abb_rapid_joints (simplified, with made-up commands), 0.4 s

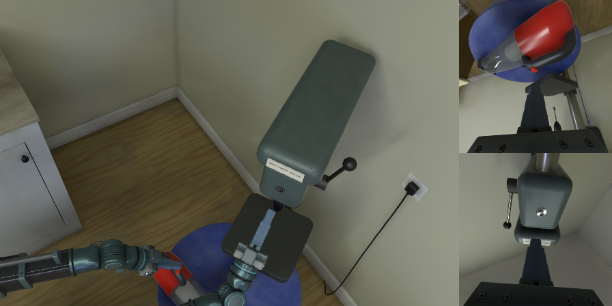R joints 9 139 178 137 -48 -126, 934 -193 1194, 74 40 54, -47 88 0, 0. L joints -21 46 90 0 -44 1, 715 -78 900, 68 -25 -69, 35 94 0, 0. Torso joints 576. Camera 476 -542 2189, 38 46 -80, 82 -56 8
T_ROB_R: MoveAbsJ [9.4,138.5,177.8,136.7,-48.4,-125.5], v10, fine, tool0;
T_ROB_R: g_MoveTo 0.0;
T_ROB_L: MoveAbsJ [-20.6,46.2,89.6,-0.4,-43.7,0.6], v10, fine, tool0;
T_ROB_L: g_MoveTo 0.0;
Set_torso [576.4];

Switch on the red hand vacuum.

T_ROB_R: MoveAbsJ [9.4,138.6,177.9,136.6,-48.3,-125.5], v10, fine, tool0;
T_ROB_L: MoveAbsJ [-20.5,48.2,91.5,-0.1,-45.3,-0.3], v20, fine, tool0;
Set_torso [573.9];
